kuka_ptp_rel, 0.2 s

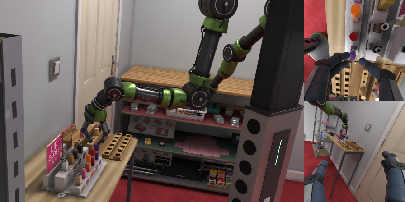R joints 11 40 1 40 -107 -84, 469 -91 113, -3 100 1, 90 2 43, 126, tips 0 -75 146, 12 74 147, -12 74 147. L joints 69 0 100 17 -67 152, 266 621 108, -4 -3 -100, 73 68 -5, 22, tips 0 19 144, 12 -19 146, -12 -20 146. Torso joints 799. Base. Camera -835 1248 705, 74 -60 -31, -61 -79 10

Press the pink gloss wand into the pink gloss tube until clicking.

R: PTP_REL {A1 -0.02, A2 -0.18, A3 0.39, A4 0.06, A5 -0.16, A6 0.18}
L: PTP_REL {A1 -4.71, A2 2.27, A3 -0.96, A4 -0.23, A5 -0.95, A6 0.81}
L: GRIP(27.5)
L: SET_thumb({thumb_x 0.0, thumb_y -0.5, thumb_z 1.2})
L: SET_index({index_x 0.0, index_y 0.9, index_z 1.0})
L: SET_middle({middle_x 0.0, middle_y 1.9, middle_z 0.9})
